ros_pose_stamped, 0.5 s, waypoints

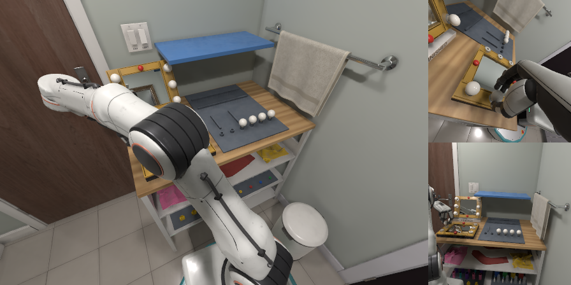R 572 237 90, 0 -1 -100, -7 -100 1, 36, tips 21 38 177, 34 94 178, 9 95 177, -15 61 80, -31 59 72. Base. Head -20 45. Camera 18 130 584, 67 -24 -71, -34 -94 0
pose: {position: {x: 0.5721, y: 0.2368, z: 0.0896}, orientation: {x: 0.999, y: -0.034, z: -0.001, w: 0.004}}
gripper: {position: 0.0359}
thumb: {thumb_x: 0.0213, thumb_y: 0.0376, thumb_z: 0.1767}
index: {index_x: 0.0341, index_y: 0.0944, index_z: 0.1778}
middle: {middle_x: 0.0088, middle_y: 0.0951, middle_z: 0.1772}
ring: {ring_x: -0.0146, ring_y: 0.0608, ring_z: 0.0796}
little: {little_x: -0.0312, little_y: 0.0594, little_z: 0.0723}
base: {forward: 0.0000, left: 0.0000, turn_left: 0.000}
head: {pan: -0.342, tilt: 0.784}

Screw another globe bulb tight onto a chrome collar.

pose: {position: {x: 0.5723, y: 0.2370, z: 0.0892}, orientation: {x: 1.000, y: -0.007, z: -0.001, w: 0.000}}
gripper: {position: 0.0491}
thumb: {thumb_x: 0.0215, thumb_y: 0.0307, thumb_z: 0.1767}
index: {index_x: 0.0341, index_y: 0.1014, index_z: 0.1778}
middle: {middle_x: 0.0088, middle_y: 0.1012, middle_z: 0.1772}
ring: {ring_x: -0.0145, ring_y: 0.0578, ring_z: 0.0911}
little: {little_x: -0.0305, little_y: 0.0555, little_z: 0.0826}
base: {forward: 0.0001, left: 0.0001, turn_left: 0.000}
head: {pan: -0.341, tilt: 0.784}
